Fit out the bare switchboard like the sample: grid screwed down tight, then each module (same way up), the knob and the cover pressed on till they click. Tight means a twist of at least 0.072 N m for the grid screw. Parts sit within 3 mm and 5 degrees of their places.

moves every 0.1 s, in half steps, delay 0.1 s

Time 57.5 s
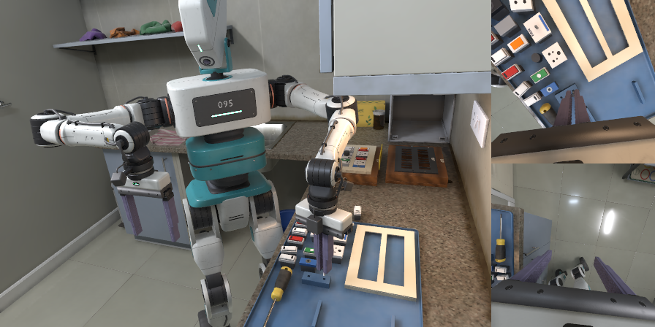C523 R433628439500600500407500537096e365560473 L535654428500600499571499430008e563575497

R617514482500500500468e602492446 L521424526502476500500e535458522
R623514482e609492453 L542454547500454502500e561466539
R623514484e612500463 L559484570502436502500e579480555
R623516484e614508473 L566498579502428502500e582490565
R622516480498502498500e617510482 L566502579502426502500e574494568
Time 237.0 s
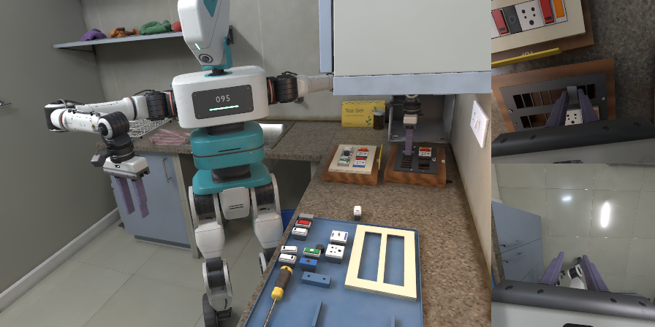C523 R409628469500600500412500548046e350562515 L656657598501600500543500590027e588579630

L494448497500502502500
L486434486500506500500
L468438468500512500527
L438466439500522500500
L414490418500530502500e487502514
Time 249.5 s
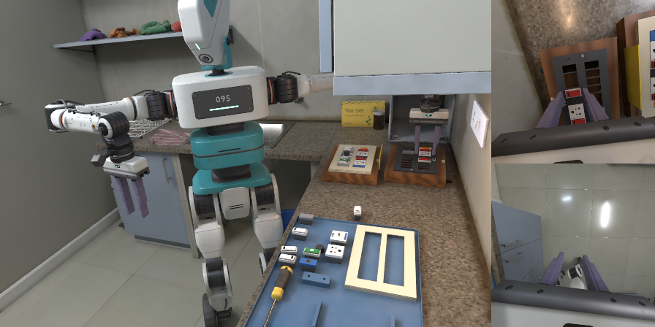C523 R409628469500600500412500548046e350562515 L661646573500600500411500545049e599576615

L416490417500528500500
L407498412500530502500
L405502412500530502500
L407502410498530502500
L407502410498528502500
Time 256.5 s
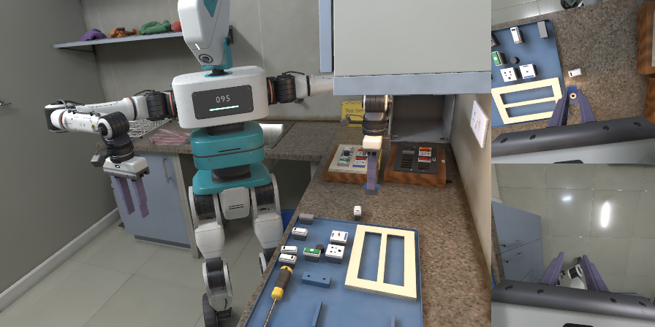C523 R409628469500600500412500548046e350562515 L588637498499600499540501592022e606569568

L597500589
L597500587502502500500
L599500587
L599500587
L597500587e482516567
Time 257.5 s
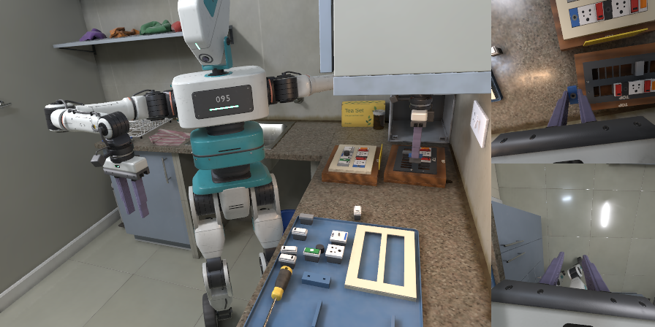C523 R409628469500600500412500548046e350562515 L642637548499600499542501591022e601576610

L567522559
L538540534e500508500
L518544512
L506538501
L500522498
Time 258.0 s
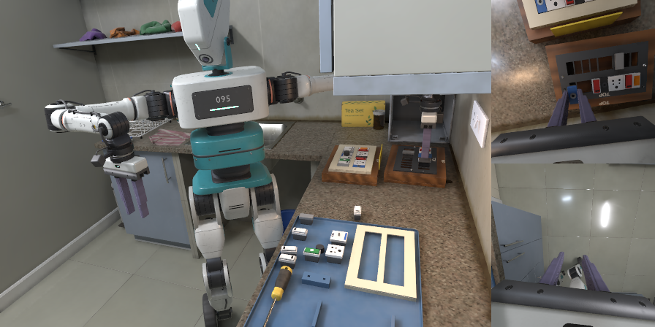C523 R409628469500600500412500548046e350562515 L655646559500600500543500590022e601576611

hold
hold
L500500500
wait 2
L500512502
L500524502
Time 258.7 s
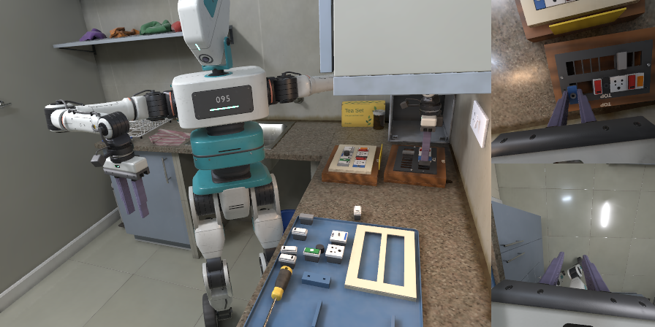C523 R409628469500600500412500548046e350562515 L655648559500600500543500590022e601576611

L500526502
L498520500
L500510500
hold
L500500500
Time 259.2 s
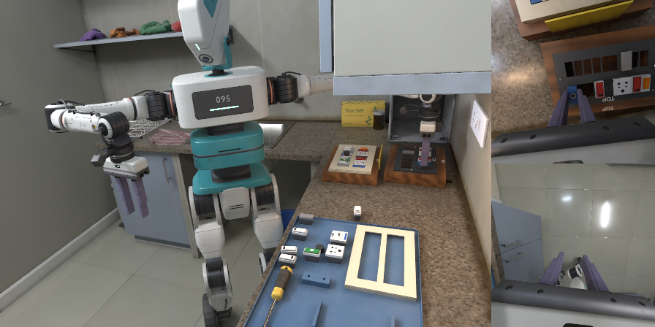C523 R409628469500600500412500548046e350562515 L655653559500600500543500590022e601577611

hold
L500502500
L500510500
L500520500
L500526500
L500530500
L500532500
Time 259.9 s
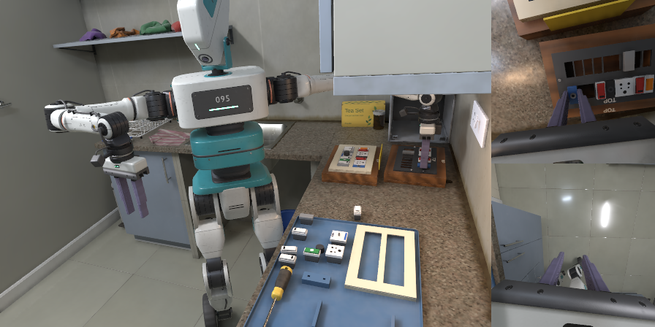C523 R409628469500600500412500548046e350562515 L655655559500600500543500590022e601576611

L500538500
L500534500
L500526502
L500514502
L500500500
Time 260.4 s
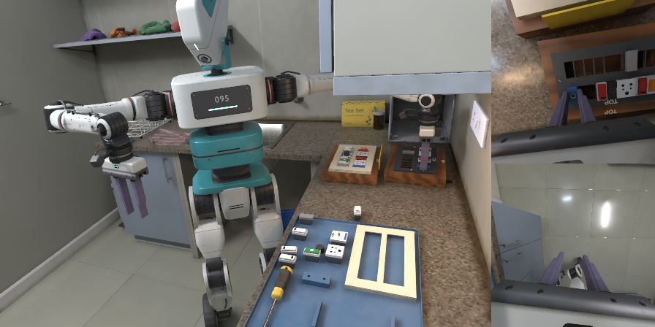C523 R409628469500600500412500548046e350562515 L655657559501600500543500590022e601576610

L500498500
hold
hold
hold
L500498500500500502510
L500498500500500502505
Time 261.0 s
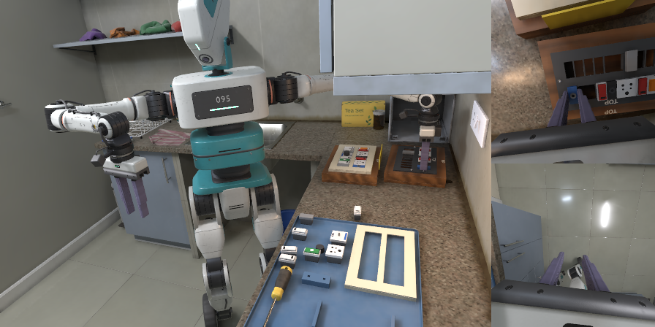C523 R409628469500600500412500548046e350562515 L655657559500600500543500590022e601576611

hold
hold
hold
hold
L498488500
L498470500
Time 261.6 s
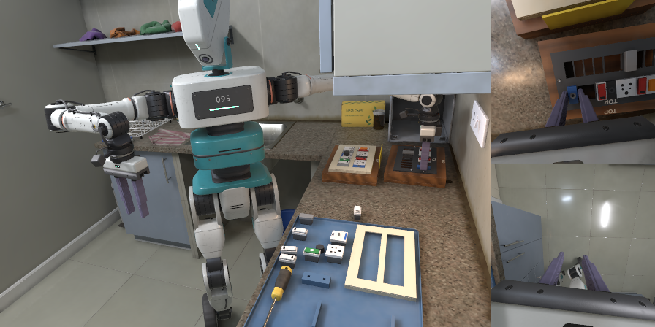C523 R409628469500600500412500548046e350562515 L655657559500600500543500590027e601576610

L494450497e495506509
L486434487
L464442466500500500505
L428472440
L406492422500498500500
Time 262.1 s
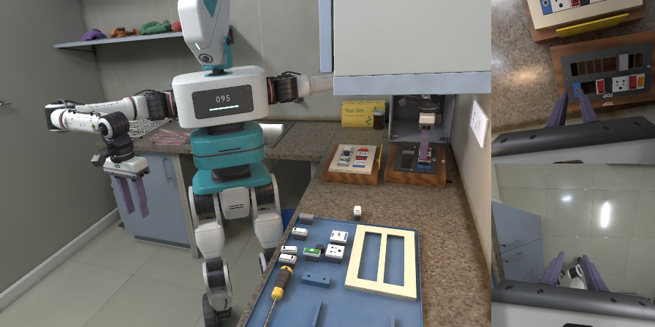C523 R409628469500600500412500548046e350562515 L650643556500600500543500590027e600576612

L401498415
L399502415500498502500
L399502415
L399502415
L399500415498498502500
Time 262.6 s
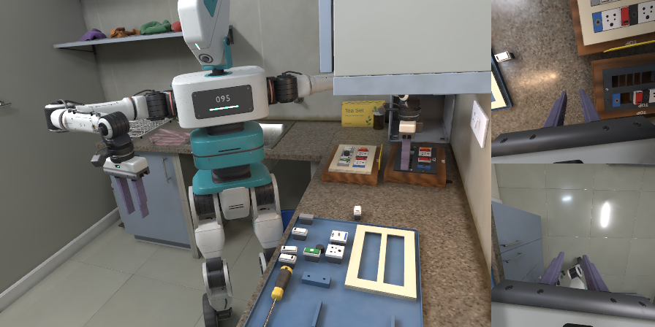C523 R409628469500600500412500548046e350562515 L624642533501600501542499591032e603574605

L401500415
L401500415
L401500415500498502500
L401500415
Re500502500 L402500417e494484396
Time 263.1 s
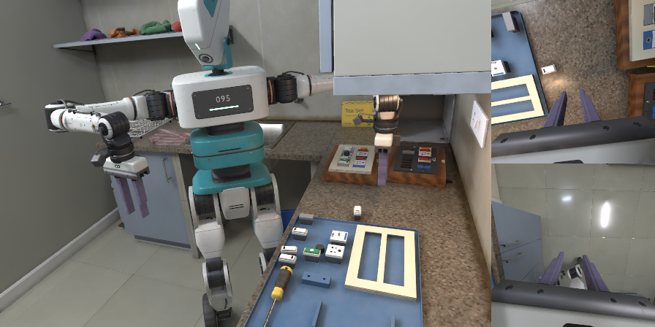C523 R409628469500600500412500548046e350562515 L596642509500600501540499592032e607572583

L402500417498498500500e483480391
L403498415e475482392
L402500417
L402500417
L401500415498498502500
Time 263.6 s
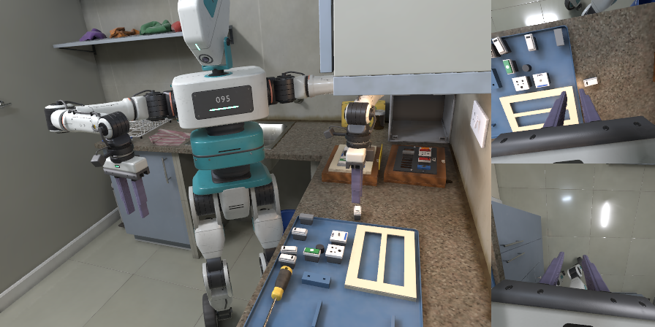C523 R409628469500600500412500548046e350562515 L569642485501600500539499592032e602568552

L401500415
L401500415e426498404
L404502419498498500500e417496409
L408504422e414502421
L430516438e427510440
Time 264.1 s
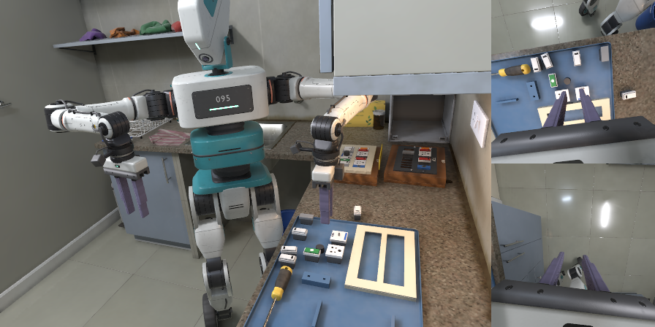C523 R409628469500600500412500548046e350562515 L541642461500600501537499593032e582567523

L462538464
L486550486
L498546496
L502532498
L502514500500500500500
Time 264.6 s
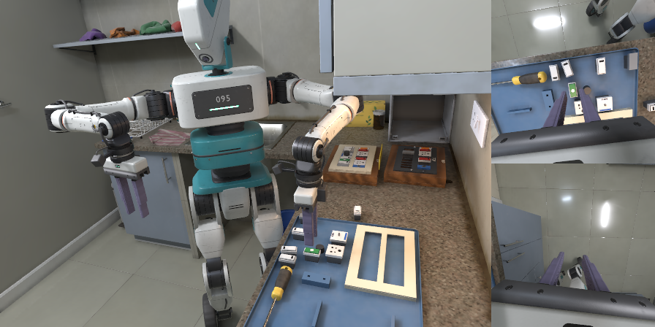C523 R409628469500600500412500548046e350562515 L530652452500600500537500593032e571572514

hold
hold
hold
hold
L500516500
L500532500500502500500
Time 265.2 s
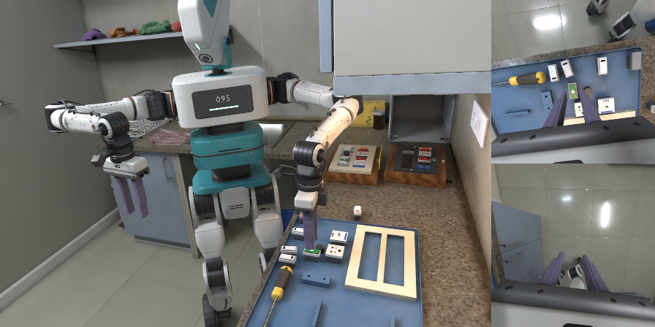C523 R409628469500600500412500548046e350562515 L531654452500600500537500593032e571573514

L500534500
L502528500
L502518500
L500512500
hold
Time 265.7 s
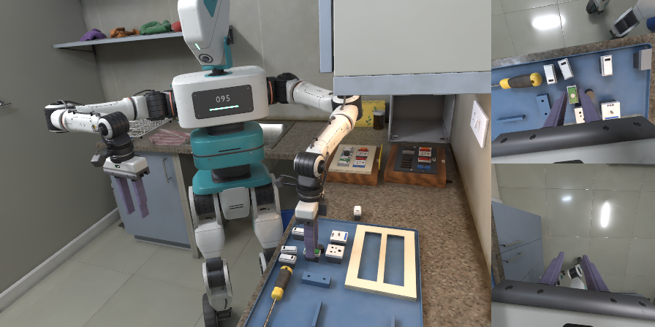C523 R409628469500600500412500548046e350562515 L531661452500600500538500592032e570577514

hold
L500498500498500500469
hold
L500500500500500500500
hold
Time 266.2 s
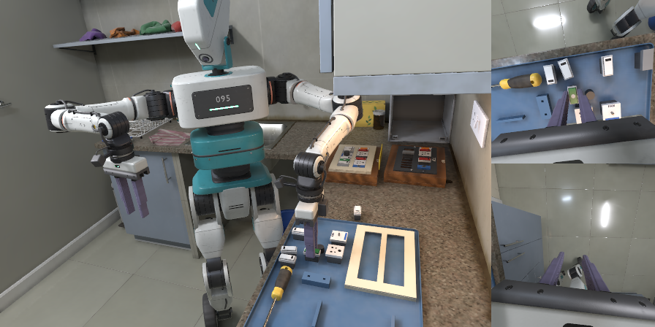C523 R409628469500600500412500548046e350562515 L531662452500600499538501592022e570577514

hold
hold
L500480500
L500456500
L500428500e506460501
L502410504e509452505
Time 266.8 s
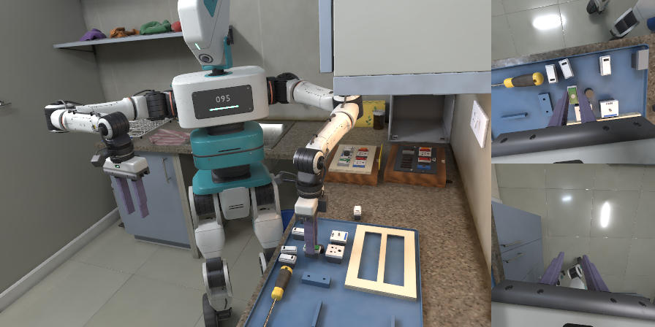C523 R409628469500600500412500548046e350562515 L531657452500600499538501592022e571575515

L518412518e524452517
L537430540e544464533
L560460565
L580488585502502500500
L590498594
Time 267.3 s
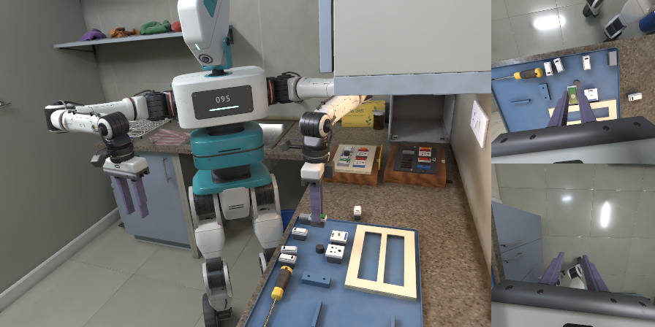C523 R409628469500600500412500548046e350562515 L539637461500600499538501592022e582565523

L590502596
L588502596
L588502596502502500500e555504612
L590502594
L590502594
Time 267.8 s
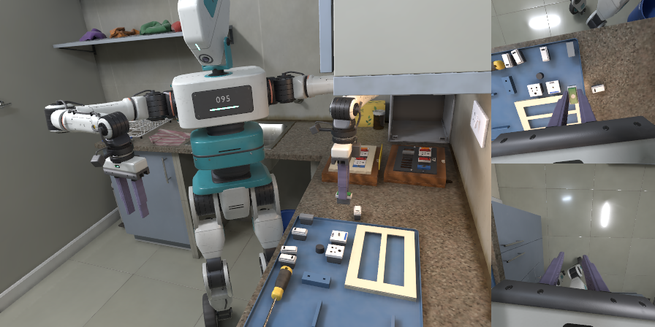C523 R409628469500600500412500548046e350562515 L566637490500600499540501592022e604567559

L590502596
L590500596502502500500
L590500594
L590500594
L590502594
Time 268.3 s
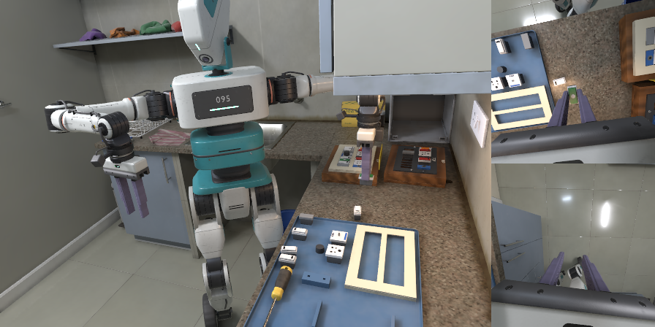C523 R409628469500600500412500548046e350562515 L588637514499600499541501591022e607572587

L587500592502502498500e473524600
L588500594e470524586
L590500594e467522576
L590500594
L590500594
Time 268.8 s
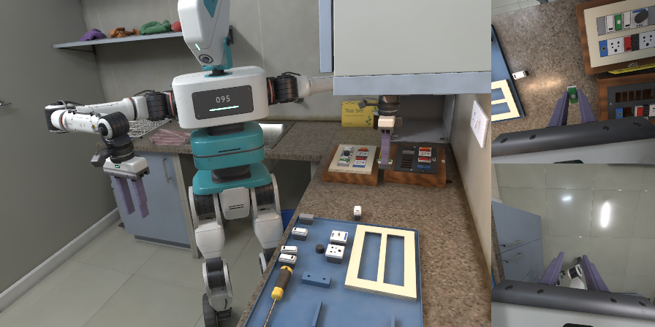C523 R409628469500600500412500548046e350562515 L612637541499600499541501591022e599578614

L590500594502502498500
L587500592e478506533
L587500592500502498500e483506524
L585504587e488500518
L562522561e493500509
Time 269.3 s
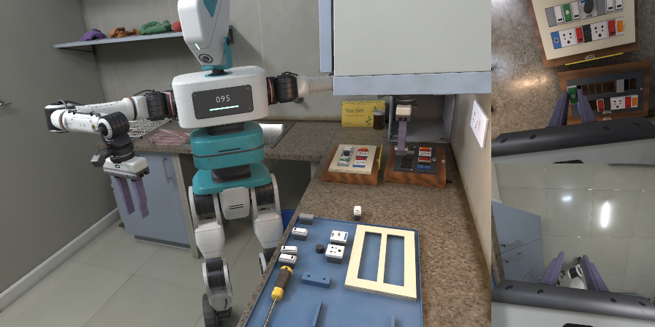C523 R409628469500600500412500548046e350563515 L639637570499600499543501590022e591580627

L534540534e498502502
L516544512e500504500
L504538504e500506500
L502522498e498508500
L500506498
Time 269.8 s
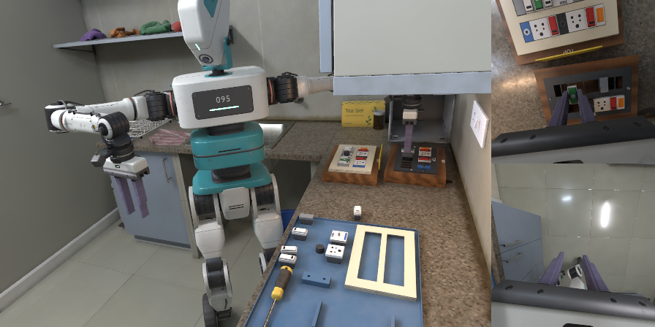C523 R409628469500600500412500548046e350563515 L646646577500600500543500590022e590581628

hold
hold
hold
L500514498
L498526498
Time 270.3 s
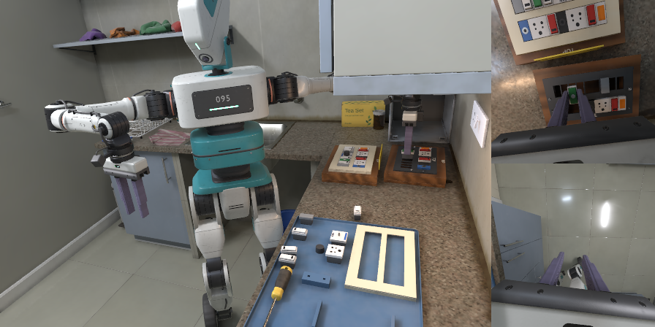C523 R409628469500600500412500548046e350562515 L646647577500600500543500590022e590582628

L498526500
L500520500
L500512500
hold
L500500500
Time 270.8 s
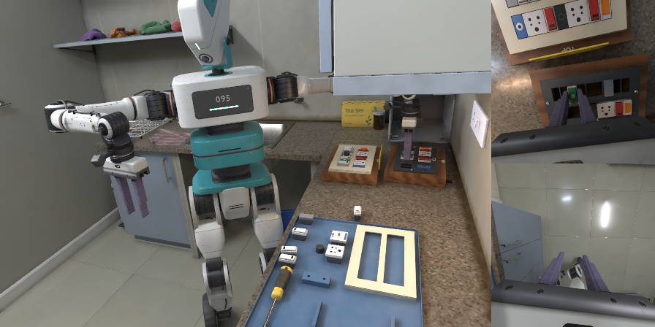C523 R409628469500600500412500548046e350562515 L646653577500600500543500590022e590582628

hold
L500500500
L500510500502500500500
L500520500
L500528500
L500534500
L500532500
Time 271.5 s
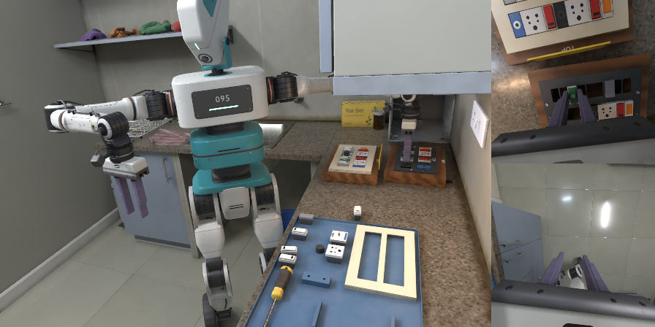C523 R409628469500600500412500548046e350562515 L646655577501600501543499590022e591582627

L500540502
L500540502
hold
L498514500
L500502500
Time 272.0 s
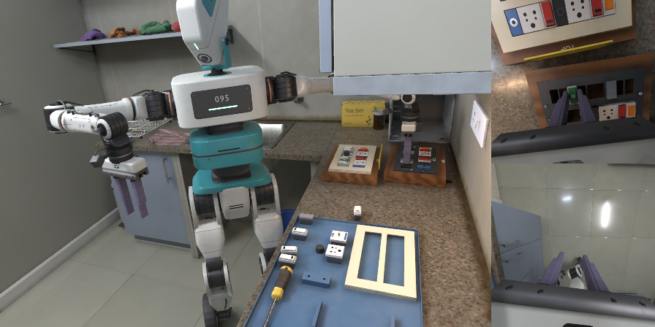C523 R409628469500600500412500548046e350562515 L646657577501600501543499590022e591582627

L498498500
hold
hold
L500498500500502502510
L500498500500502502505
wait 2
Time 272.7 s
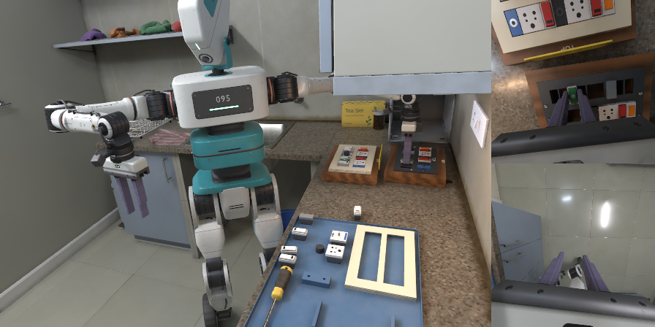C523 R409628469500600500412500548046e350562515 L646657577501600501543499590022e591582627

hold
hold
L498498500
L498480500e498502502
L498460498e498500502
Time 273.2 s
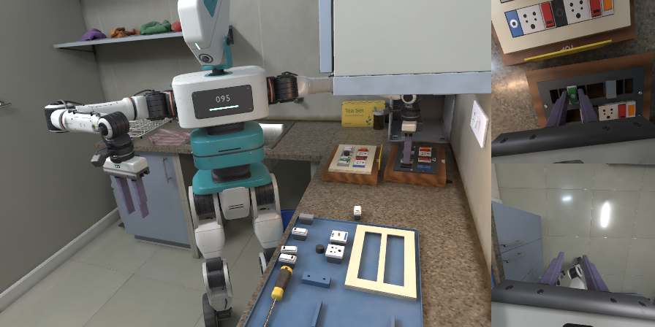C523 R409628469500600500412500548046e350562515 L646656577500600501543499590027e591582627

L493442491500502500500e502492500
L483434478500506500527e504490498
L457454447500518502500
L434482417500530502500
L424496404500534500500
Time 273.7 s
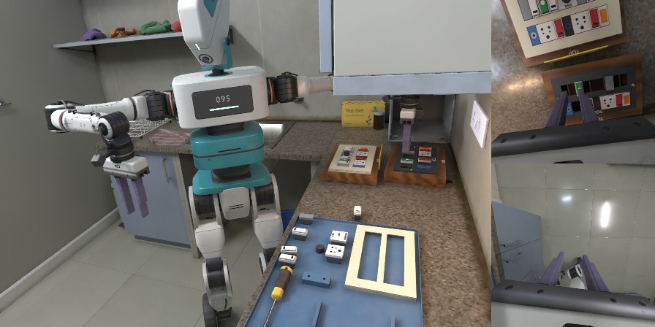C523 R409628469500600500412500548046e350562515 L641643570500600500549500587027e591581627

L420500401500534500500e526498461
L418500399500534502500
L420500399498534502500
L420502401498534502500
L422500400498536502500
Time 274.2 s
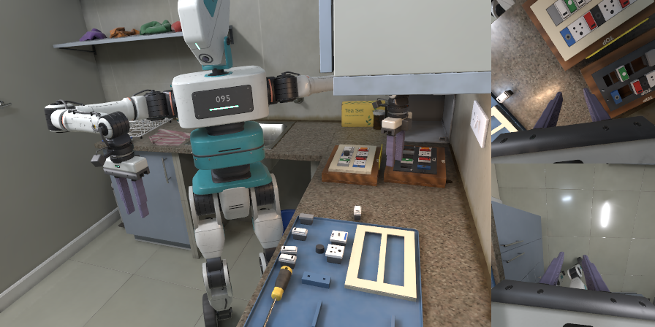C523 R409628469500600500412500548046e350562515 L619642543500600501575499566054e599578615

L420500401498536502500
L420500401498534500500
L422500400498534500500
L422500400500534500500
L422500400500534500500
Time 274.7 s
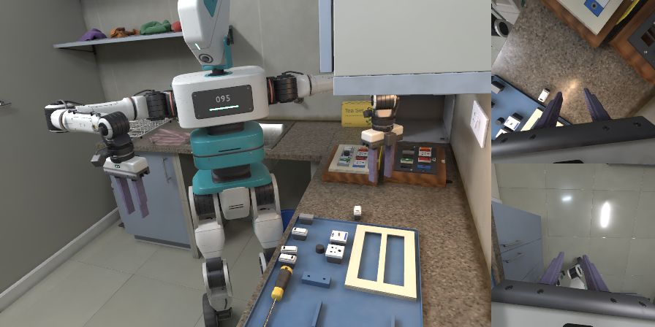C523 R409628469500600500412500548046e350562515 L597642515500600500593500537054e607572589

L420498401498534502500e491478386
L420498401498534502500e481478387
L422500400498534500500e471484387
L422500400498534500500e458488386
L422500398498534500500e449488391
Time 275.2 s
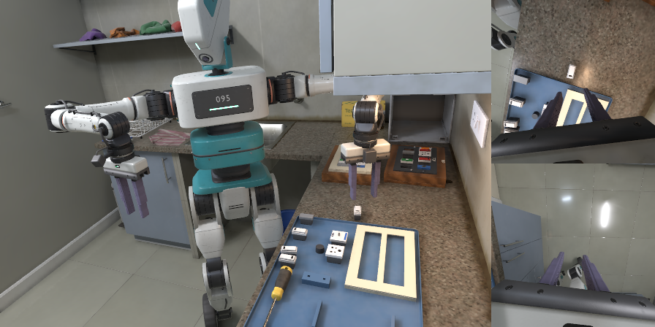C523 R409628469500600500412500548046e350562515 L575642487500600501600500505054e603567555

L422498400498536500500
L422500402498536500500
L425504406498532500500
L432510415498528500500
L457528443498520500500
